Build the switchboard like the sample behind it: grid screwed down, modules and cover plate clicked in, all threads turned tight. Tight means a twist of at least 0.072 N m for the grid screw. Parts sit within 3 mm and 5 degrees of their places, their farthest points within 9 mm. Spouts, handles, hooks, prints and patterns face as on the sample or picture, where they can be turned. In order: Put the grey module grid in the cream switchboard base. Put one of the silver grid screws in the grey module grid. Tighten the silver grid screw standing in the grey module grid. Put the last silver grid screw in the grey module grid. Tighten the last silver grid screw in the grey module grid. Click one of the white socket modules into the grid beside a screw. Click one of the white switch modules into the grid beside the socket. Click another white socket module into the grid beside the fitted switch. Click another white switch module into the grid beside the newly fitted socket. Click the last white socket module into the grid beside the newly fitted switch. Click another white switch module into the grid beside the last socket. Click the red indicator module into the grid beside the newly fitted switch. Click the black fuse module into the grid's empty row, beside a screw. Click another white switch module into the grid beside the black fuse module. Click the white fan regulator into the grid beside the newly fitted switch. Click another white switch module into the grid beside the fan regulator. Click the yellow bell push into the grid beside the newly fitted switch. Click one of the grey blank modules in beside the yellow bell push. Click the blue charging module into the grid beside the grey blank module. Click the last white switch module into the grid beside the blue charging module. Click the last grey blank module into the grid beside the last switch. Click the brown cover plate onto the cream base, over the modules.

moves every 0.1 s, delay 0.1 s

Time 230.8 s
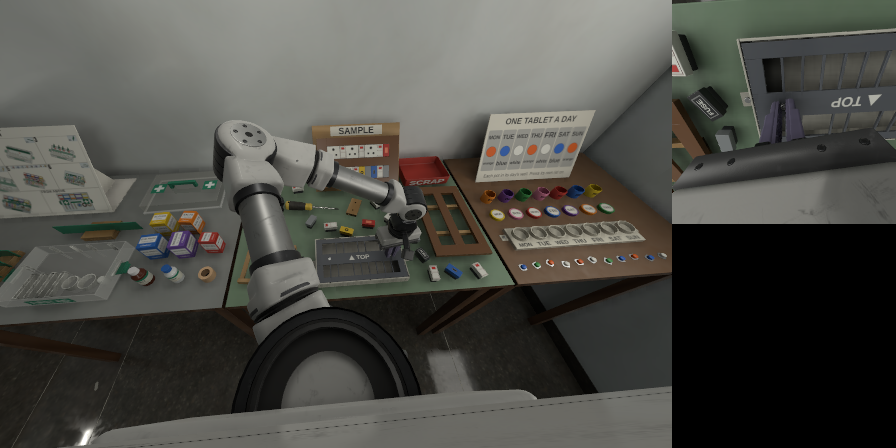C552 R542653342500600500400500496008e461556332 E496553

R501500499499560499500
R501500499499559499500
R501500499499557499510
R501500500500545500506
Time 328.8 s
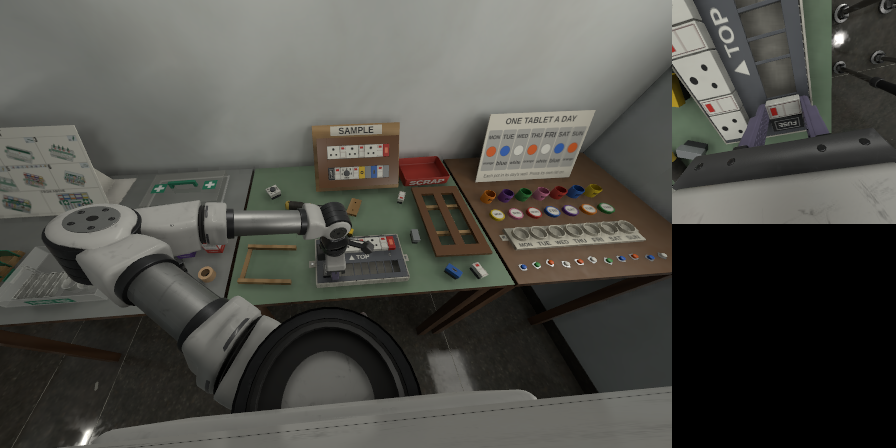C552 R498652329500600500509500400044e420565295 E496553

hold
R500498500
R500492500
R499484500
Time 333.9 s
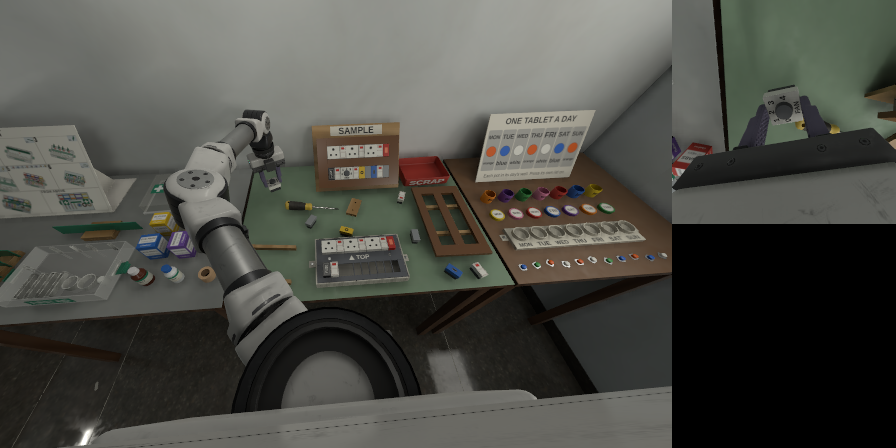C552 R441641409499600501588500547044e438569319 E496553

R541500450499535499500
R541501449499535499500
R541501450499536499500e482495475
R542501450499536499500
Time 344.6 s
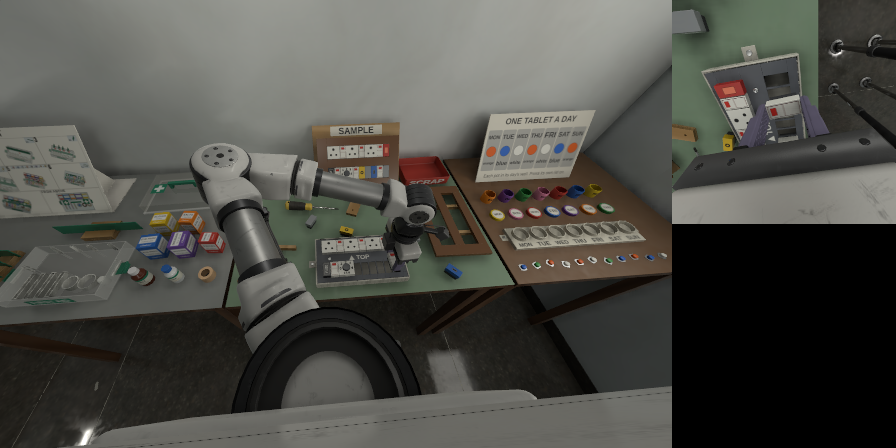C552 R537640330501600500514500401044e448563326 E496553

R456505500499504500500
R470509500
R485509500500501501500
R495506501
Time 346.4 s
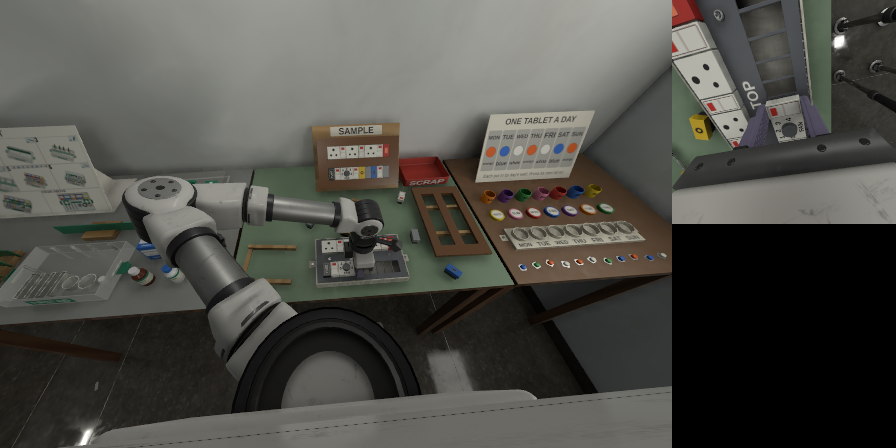C552 R516652331500600501509500400044e432568312 E496553

hold
R500507500
R500501500
R500499500
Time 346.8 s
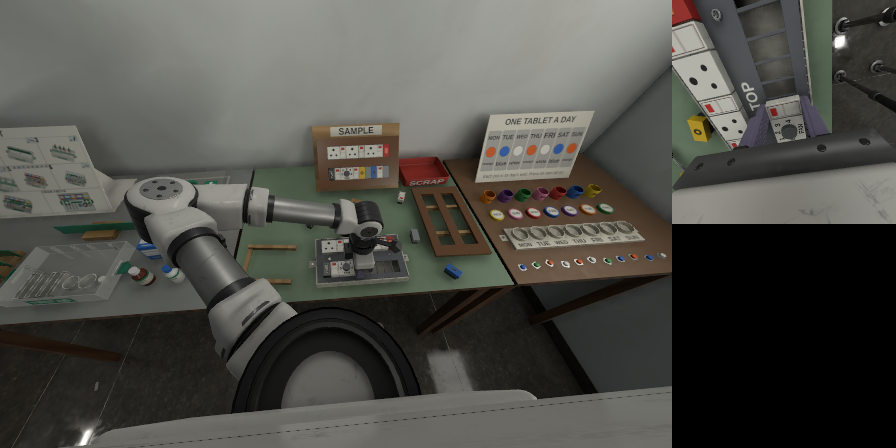C552 R516653331500600501509501400044e432568312 E496553

R500498500
hold
hold
R500500500500500500500
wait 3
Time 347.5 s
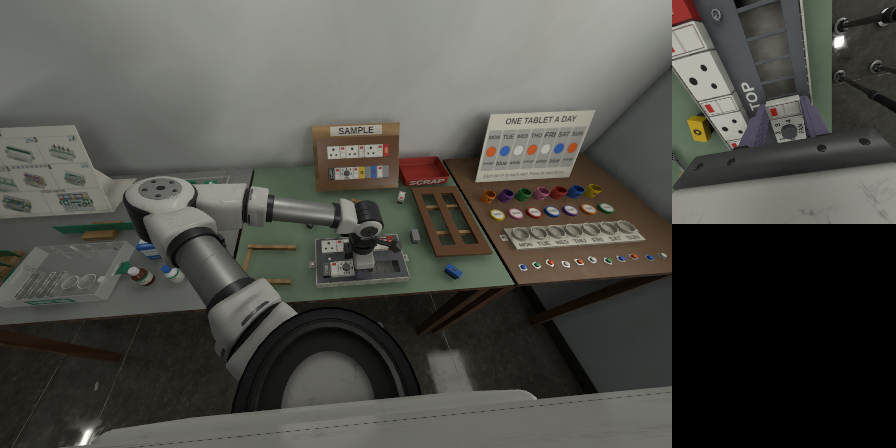C552 R516653330500600500509500400044e432567312 E496553

R500500500500500500510
R500500500500500500508
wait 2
R500497500
R500490500
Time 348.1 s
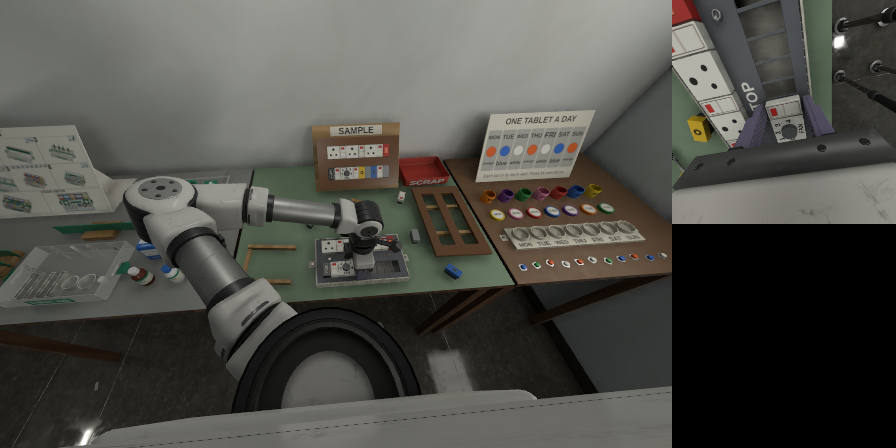C552 R516653330500600500509500400052e432567312 E496553

R500482500500499501500
R500476503500498501500
R499478510500492500500
R496488525500480500500
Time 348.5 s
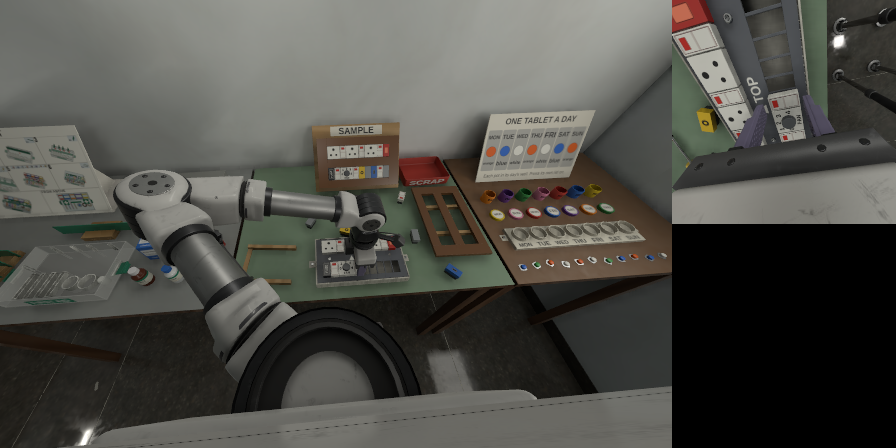C552 R516645331500600500511500401052e431563311 E496553

R494498540500467500500
R493503554500456500500
R492504561500451500500
R492503562501449500500
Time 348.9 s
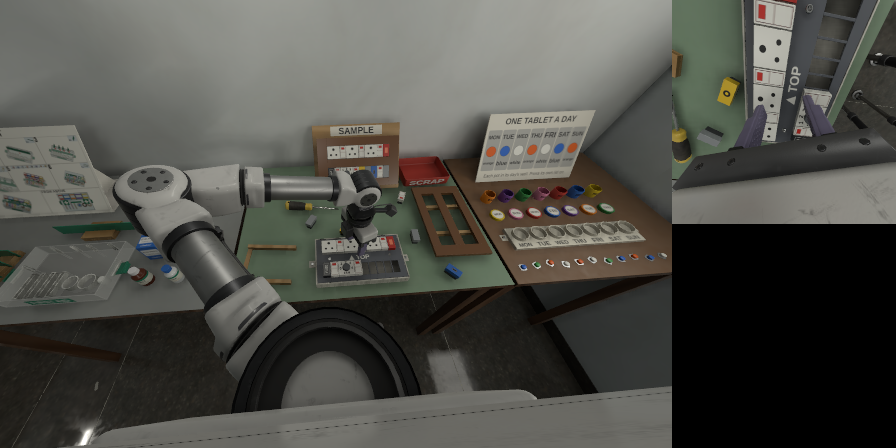C552 R514643347500600500553500415052e433563313 E496553

R492505557501453501500
R494509545501464501500
R496511530501476500500
R498509515501488500500
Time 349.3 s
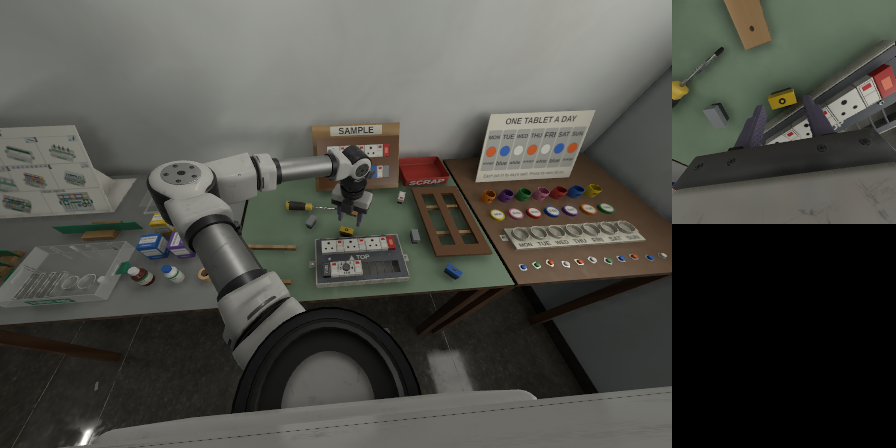C552 R510645370500600499594500467052e439566319 E496553

R499506505501496500500
hold
hold
hold
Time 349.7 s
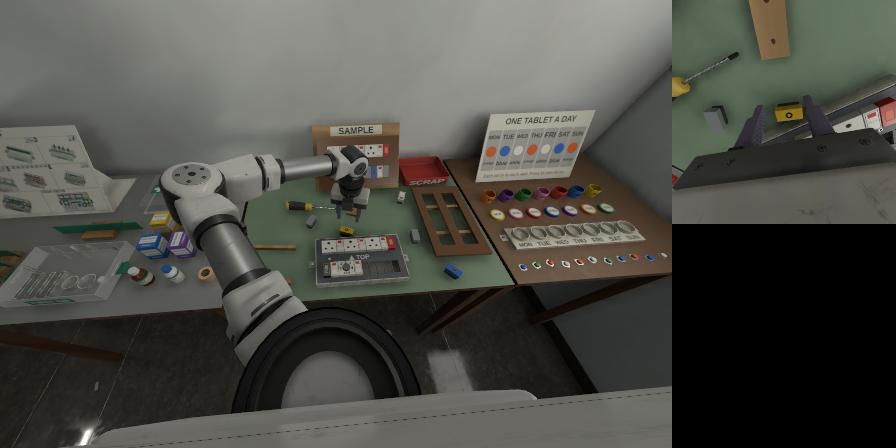C552 R510648374500600500597500477052e440567321 E496553

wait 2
R499500497500501500500
R499500493500502500500
R498500487500504500500
R497500482500506500500
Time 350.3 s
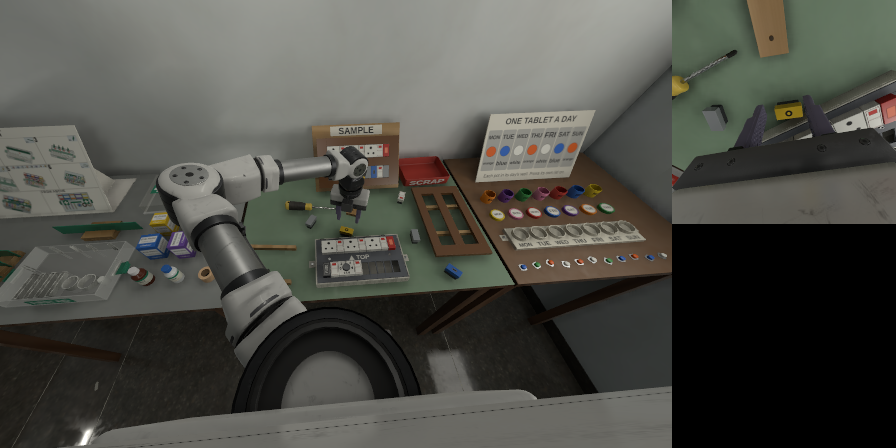C552 R510648373500600500597500476052e440567320 E496553

R497500485500505500500
R498500491
R499500496499501500500
R500500498
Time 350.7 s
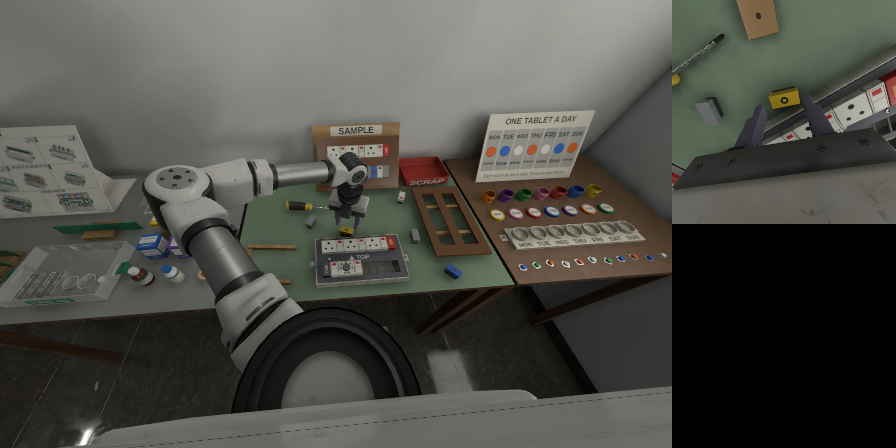C552 R509648367500600501595500470052e437566317 E496553

hold
hold
hold
R500505500
R500511500
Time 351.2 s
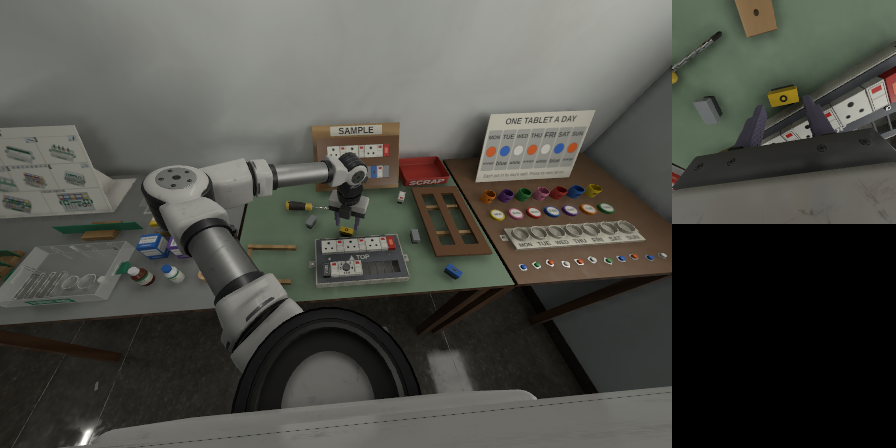C552 R509648366500600500595500469052e437566317 E496553

R500517500
R500520500
R500514500
R500506500500500500460
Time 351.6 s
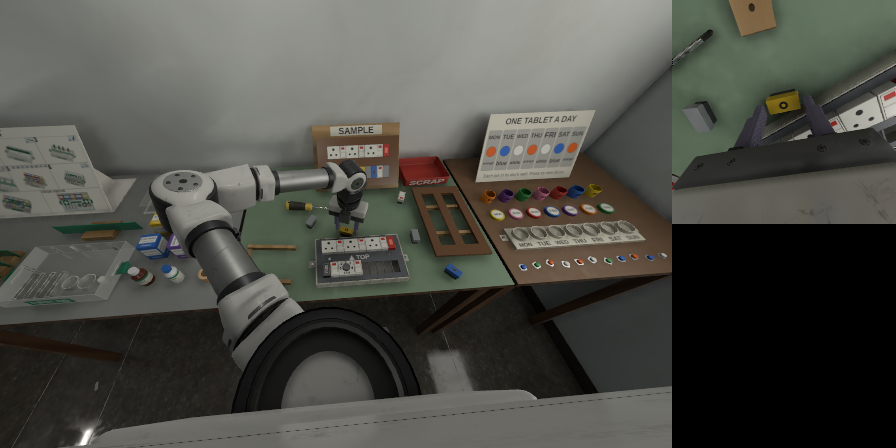C552 R509655366500600500595500469052e437570318 E496553

R500501500501500500460
R500500500501500500460
hold
R500500500500500500490
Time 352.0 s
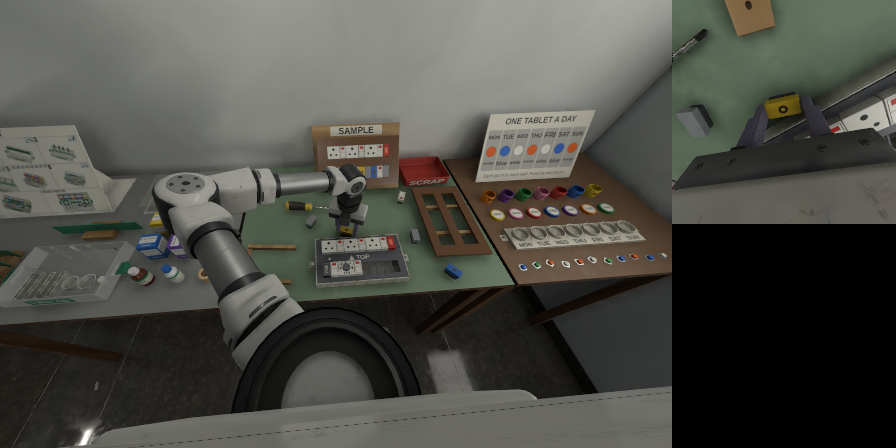C552 R509656366500600500595500469045e437570318 E496553

R500500500500500500490
R500499500500500500490
R500494500
R500487500e500495499
R501474498500502500500e497489496
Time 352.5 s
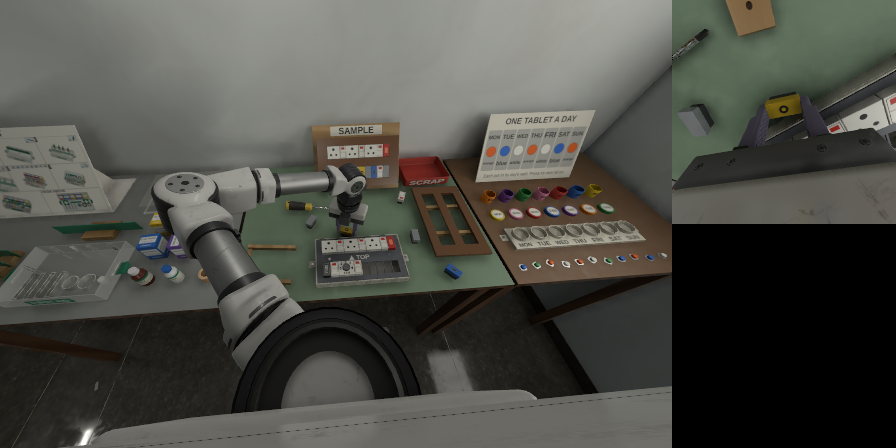C552 R509655366500600500595500469044e437570318 E496553

R502464495499505500500e497482495
R505469485499515500500e496483494
R510481472499526500500e497490495
R515491459500537500500
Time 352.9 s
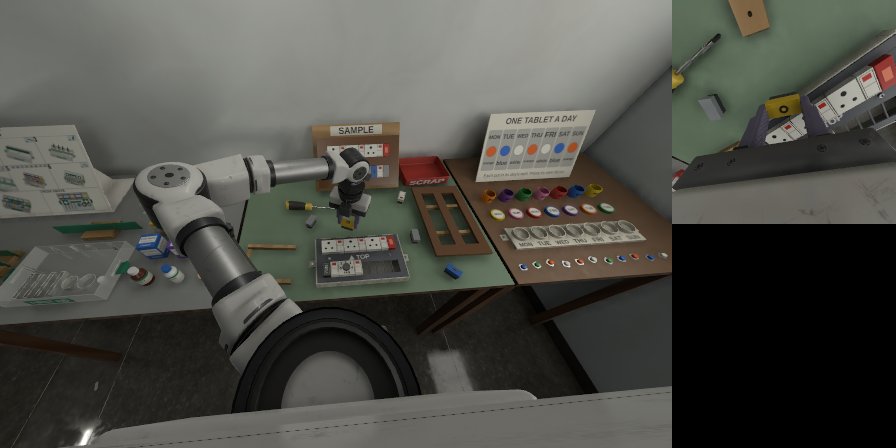C552 R510642363500600500591500459044e436563316 E496553

R518497451500545500500
R519500448499549500500
R518501451499547500500
R515505461499538500500
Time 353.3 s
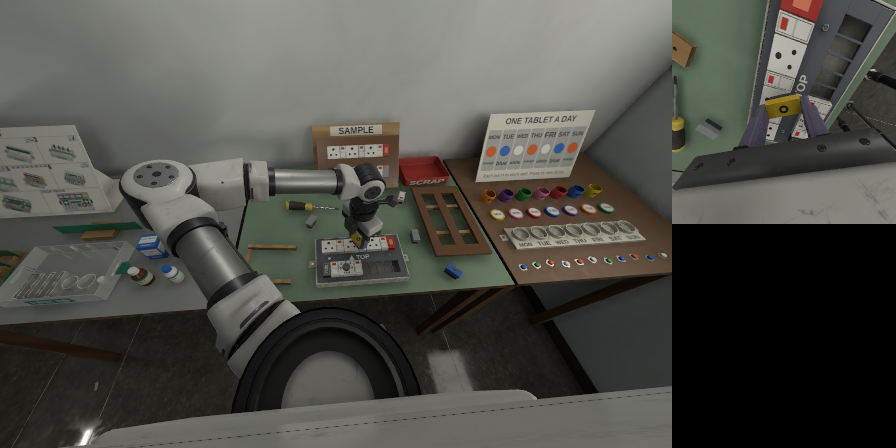C552 R517640344500600501549501413044e434561314 E496553

R510509472499527500500
R505509485499514499500
R502506494500505499500
R501503499500501500500
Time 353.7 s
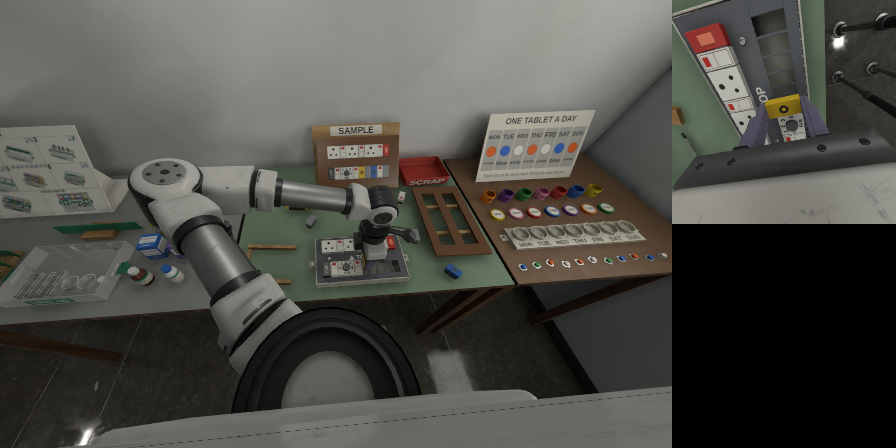C552 R522643331500600500509500400044e436562315 E496553

hold
hold
hold
hold
R500503500
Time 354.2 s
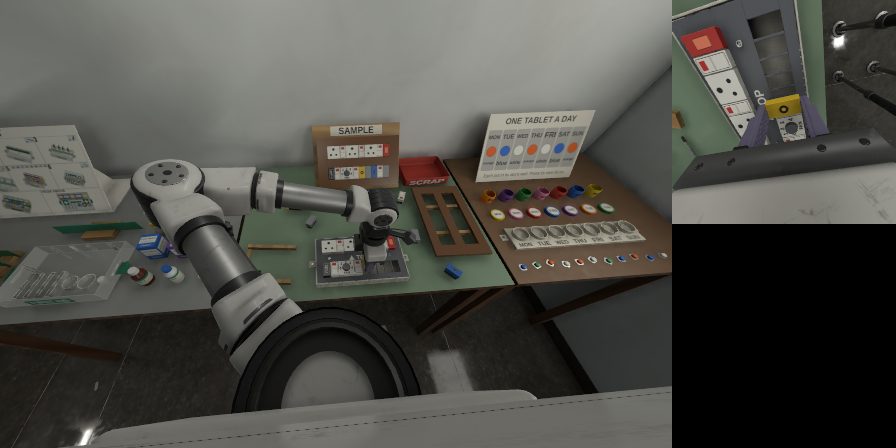C552 R522644331500600500508500400044e436563316 E496553

R500507500500499500500
R500512500
R500515500
R499516500
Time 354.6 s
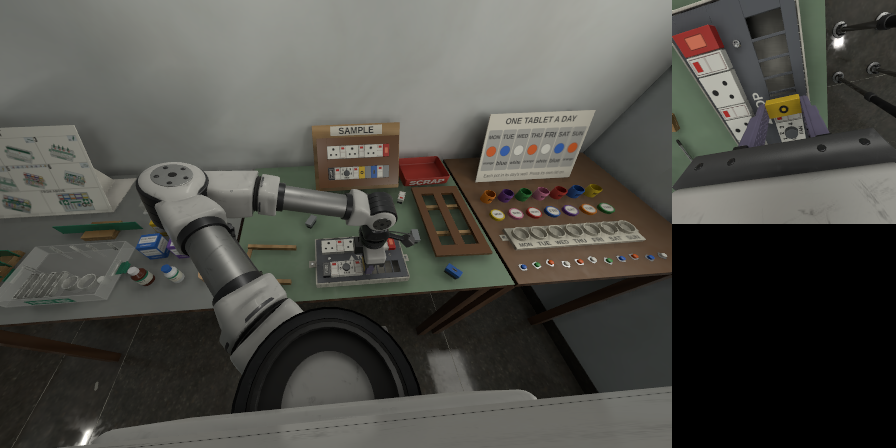C552 R522648331500600500509500400044e436564316 E496553

R500516500
R500516500
R500515500
R500512500
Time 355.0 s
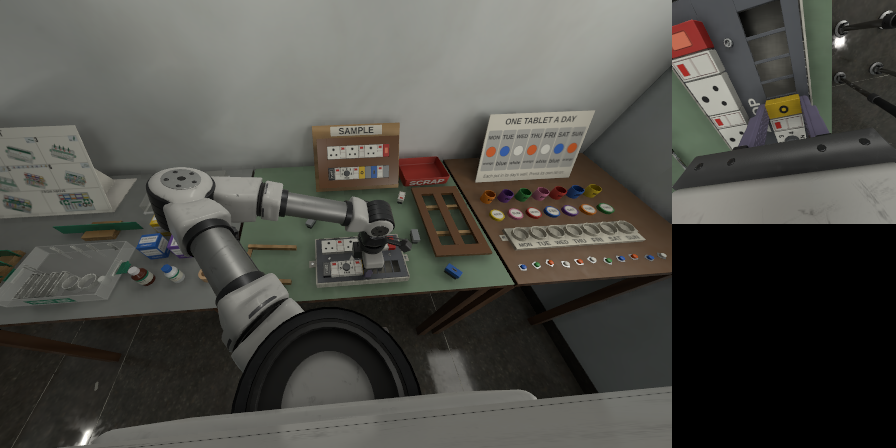C552 R522653331500600501509501400044e437567318 E496553

hold
R500507500
R500502500
R501500500
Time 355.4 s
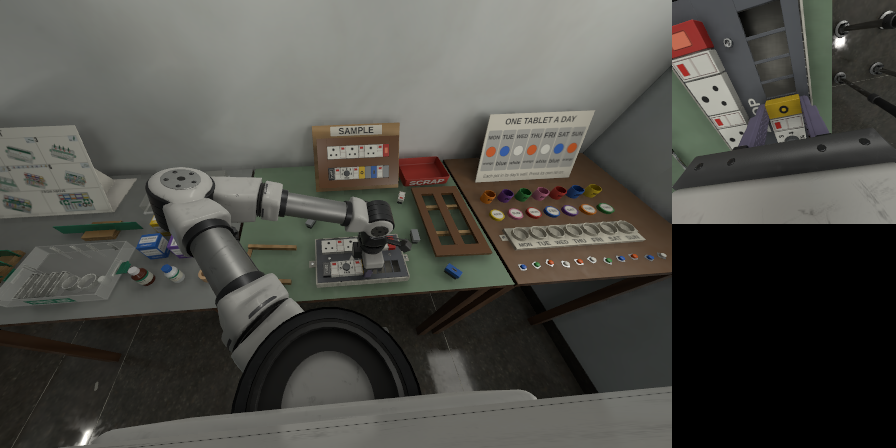C552 R522652331500600501509501400044e437567317 E496553

R501498500
hold
hold
R500500500500500500500
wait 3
R500500500500500500510
R500500500500500500508
hold
hold
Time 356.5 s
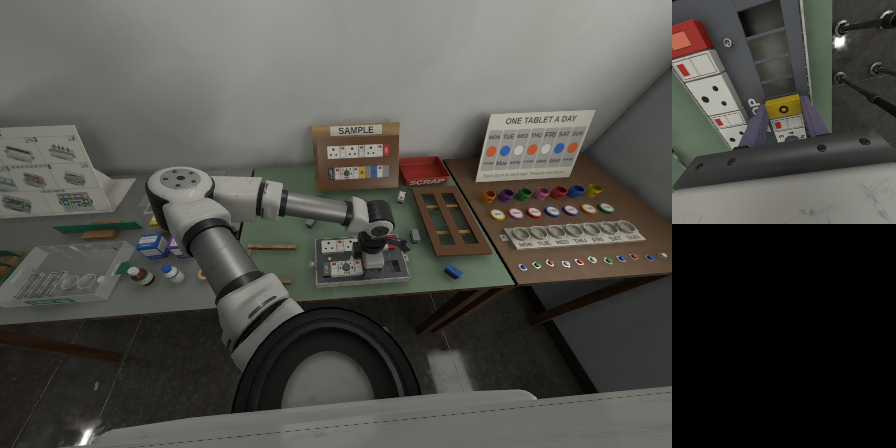C552 R522652331500600501509501400044e437567317 E496553

hold
hold
R500498500
R500491500
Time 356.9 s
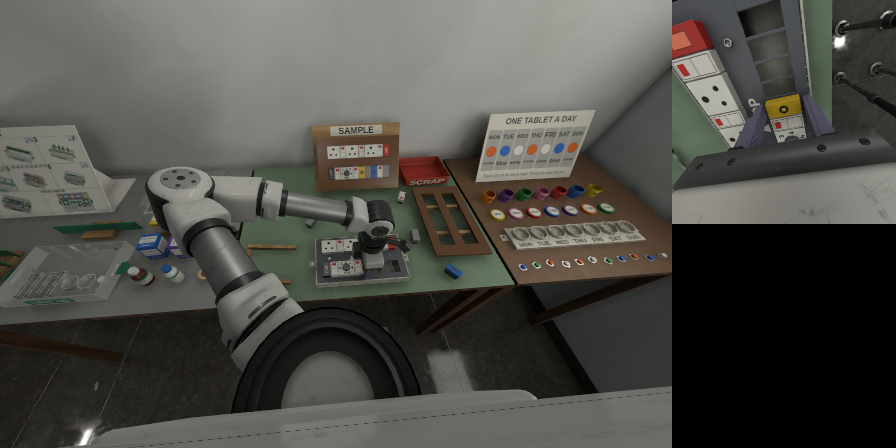C552 R522652331500600501509501400052e437567317 E496553

R501483500
R502477501
R507477505
R517486512499501500500
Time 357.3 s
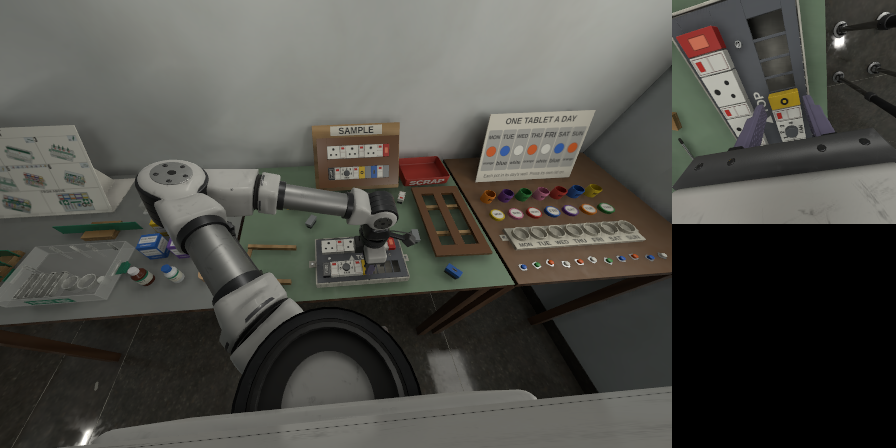C552 R523644331500600501509501400052e437563317 E496553

R529496520499502500500
R541502528500502500500
R549503534501502500500
R553503535501503500500
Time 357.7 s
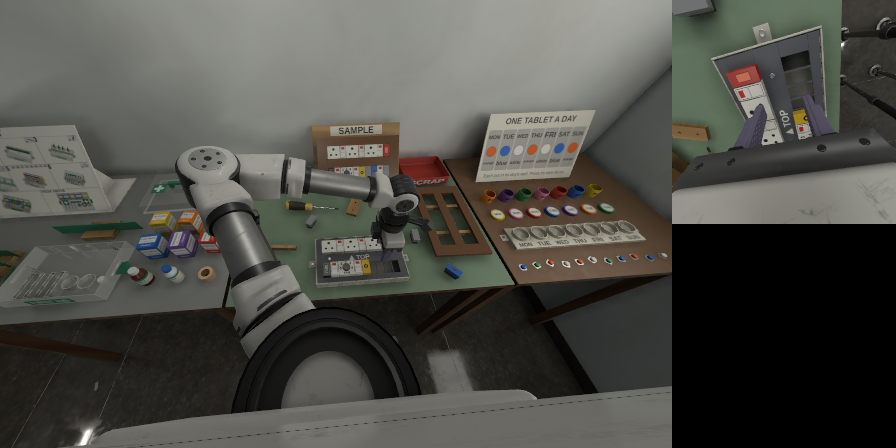C552 R537643341500600500507500400052e447563325 E496553

R552503535500503500500
R551503535500502499500
R546505531501502499500
R534508523
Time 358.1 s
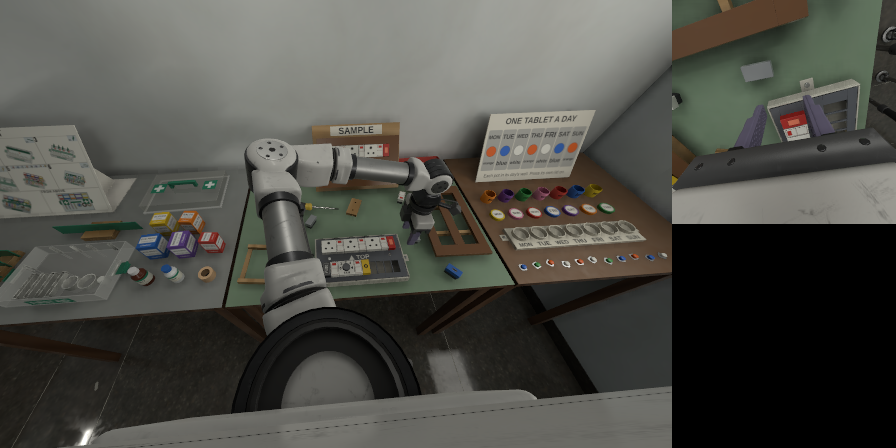C552 R561644357500600499503499400052e474568339 E496553

R521510515501501500500
R510509508
R503506503
hold
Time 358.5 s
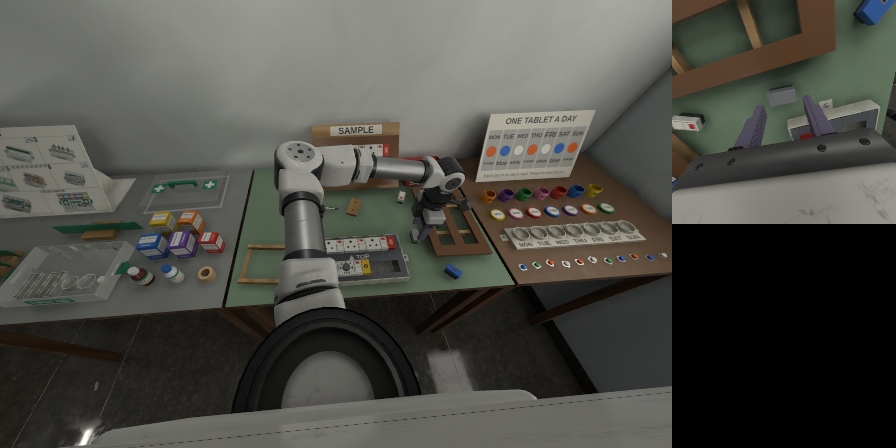C552 R567647361500600500502500400052e481570340 E496553

hold
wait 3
R501505501500502500500
R501511502
R500517501500502500500
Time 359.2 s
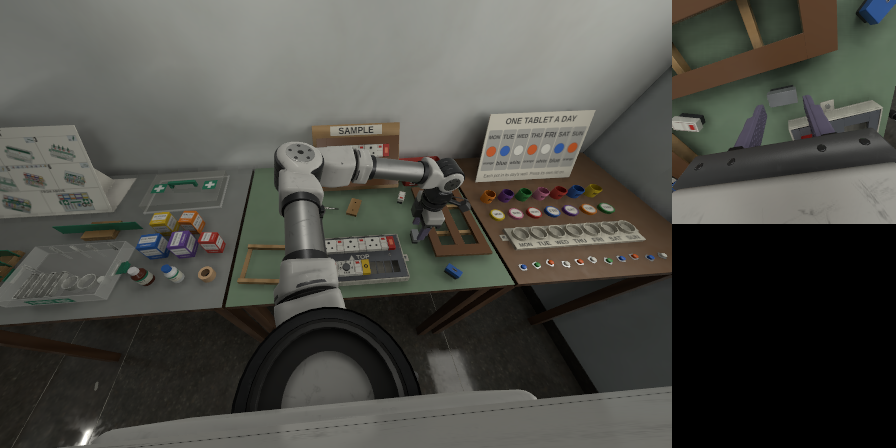C552 R567648362500600500501500400052e481571341 E496553

R500519500
R500514500
R500506500500500500460
R500501500500500500460
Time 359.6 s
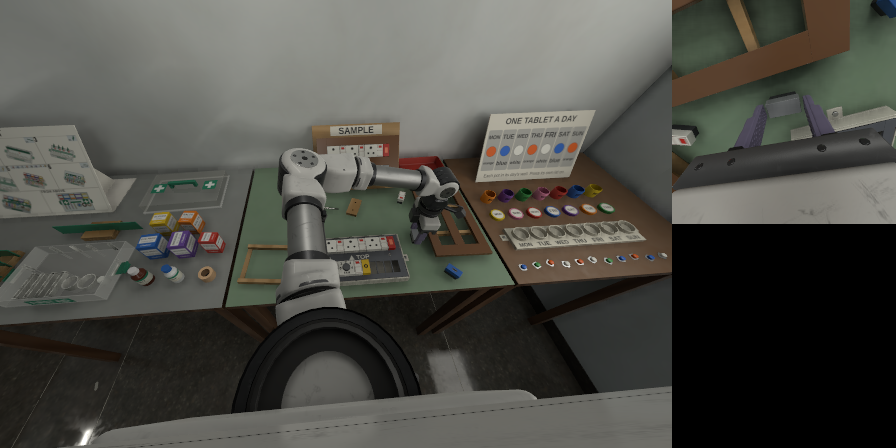C552 R567656362500600500499500400052e482575341 E496553

R500500500500500500460
hold
R500500500500500500460
R500500500500500500490
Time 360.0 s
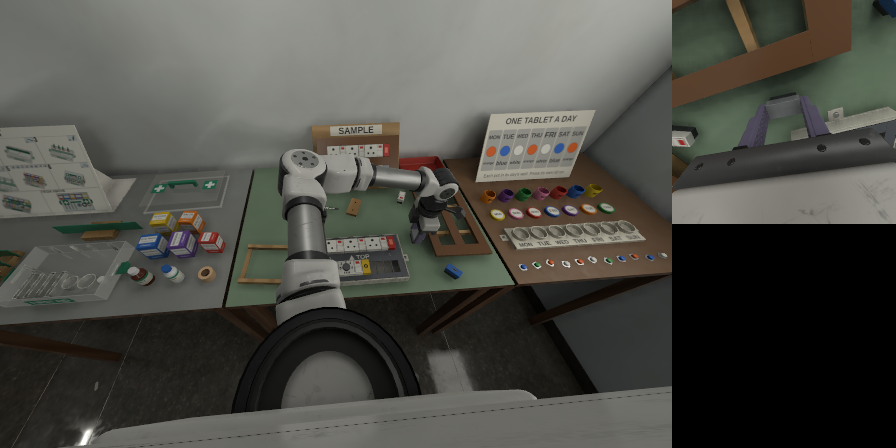C552 R567656362500600500499500400044e482575341 E496553

R500499500500500500490
R500495500500500500490
R500489500
R499477499
R497467498
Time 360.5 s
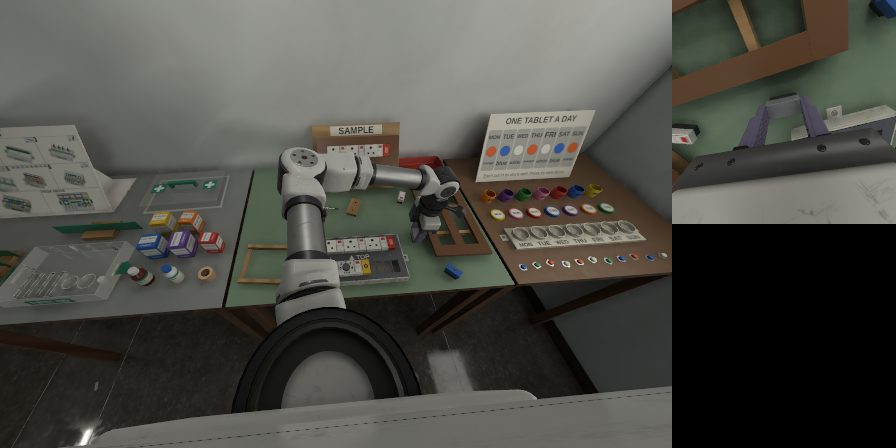C552 R567653362500600500499500400044e482573341 E496553

R489468491500499500500
R479477484499498500500
R467488475499498500500
R458496468500497500500e454495484
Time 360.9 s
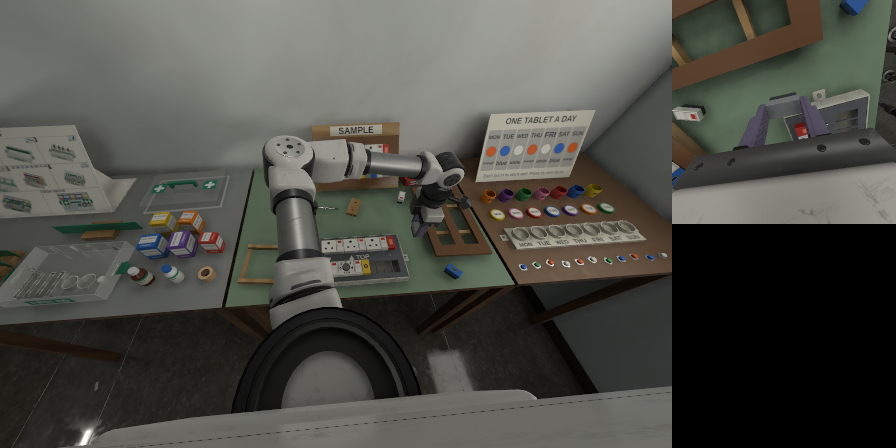C552 R562641358500600500500500400044e475566339 E496553

R453500463500497500500
R452500463499497500500
R454500464499497500500
R458502466499497501500
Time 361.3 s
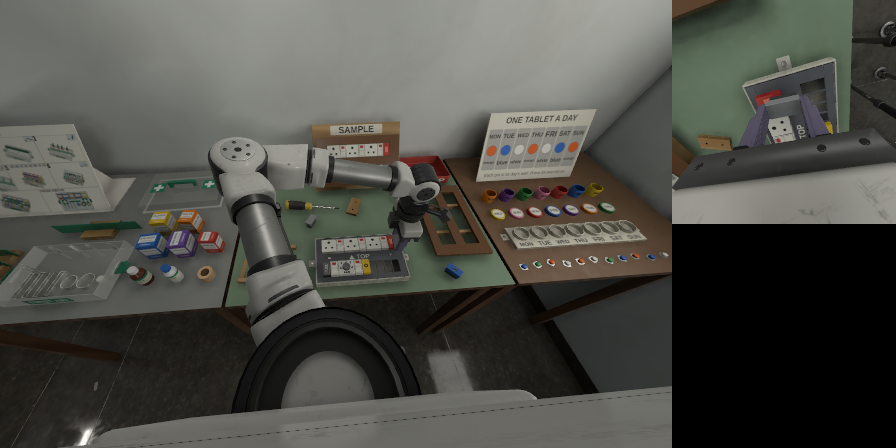C552 R543639343501600501504501400044e455563330 E496553

R468506474499497501500
R479509483
R489509492
R496506498
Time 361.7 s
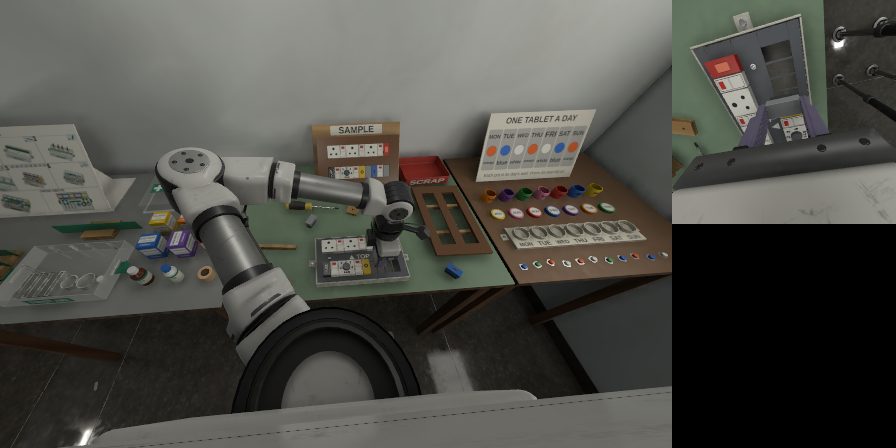C552 R529641332500600500508500400044e442561321 E496553

hold
hold
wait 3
R500503500
R501507500
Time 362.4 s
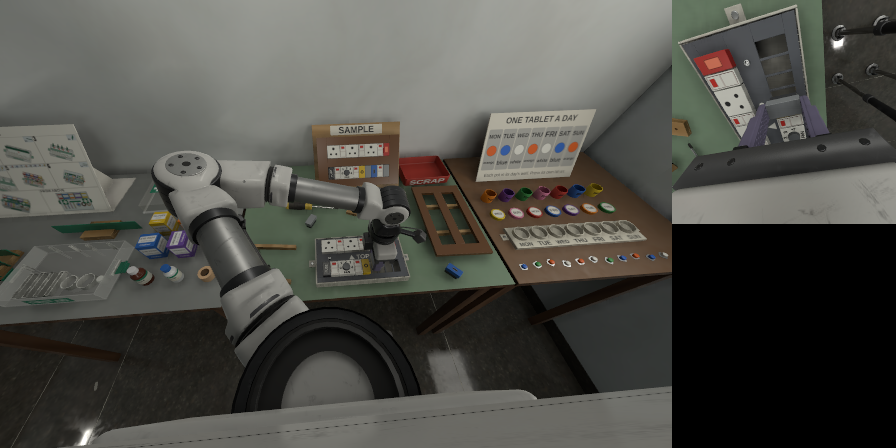C552 R528643331500600500508500400044e441562321 E496553

R501512500
R500515500
R500517500
R500516500
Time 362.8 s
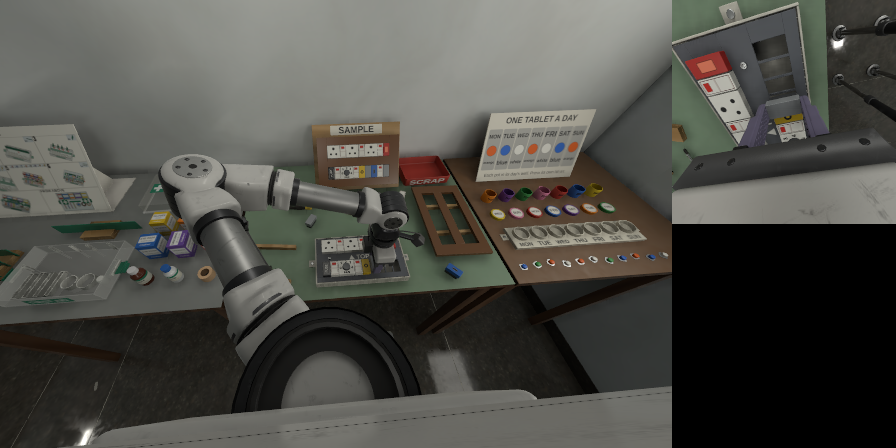C552 R528649331500600500508500400044e442565322 E496553

R501516500
R501516500500500499500
R500516500
R500512500
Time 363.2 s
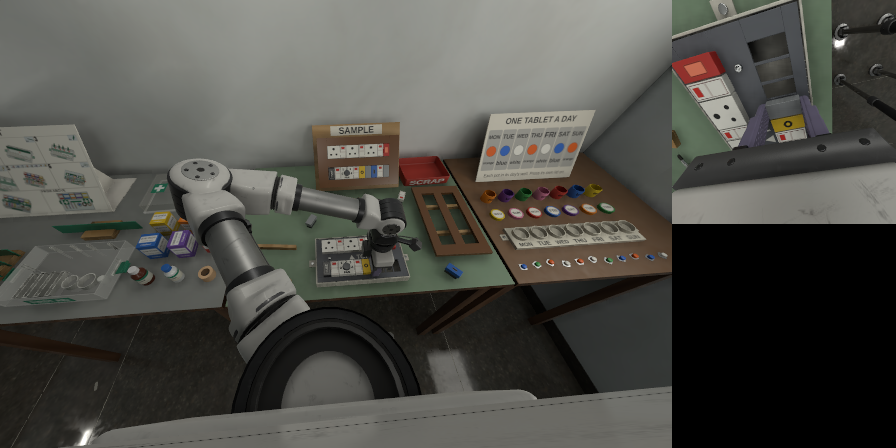C552 R528652332499600500508500400044e443567323 E496553

R500507500
R501502500
R501500500
R501499500
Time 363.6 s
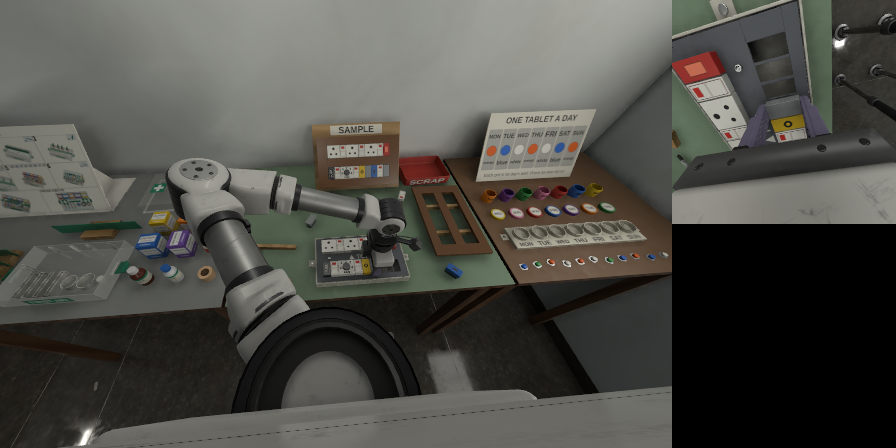C552 R528652331500600500508500400044e442566322 E496553

R501498500
hold
hold
R500500500500500500500
hold
hold
hold
R500500500500500500510
R500500500500500500508
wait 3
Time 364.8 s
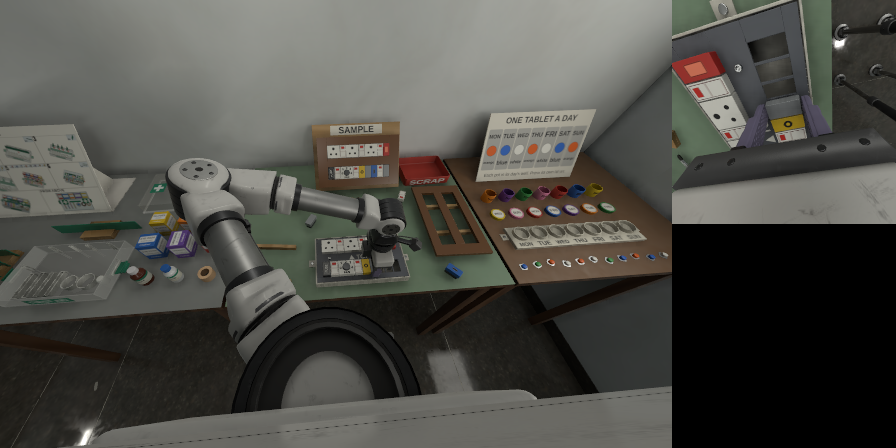C552 R528652331500600500508500400052e442566322 E496553

hold
R500497500
R500490500
R501482500500499499500
R504476500
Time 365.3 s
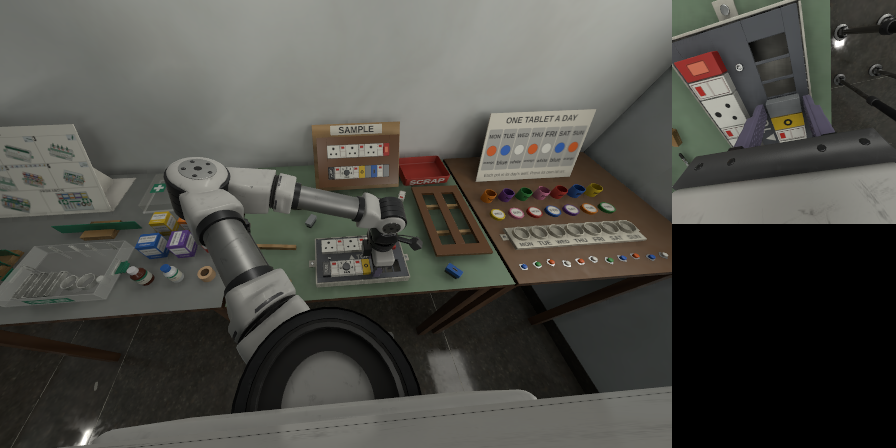C552 R528650331499600500508500400052e442565322 E496553

R512478500500496500500
R527488499500491501500
R543498498500486500500
R558502498500481500500
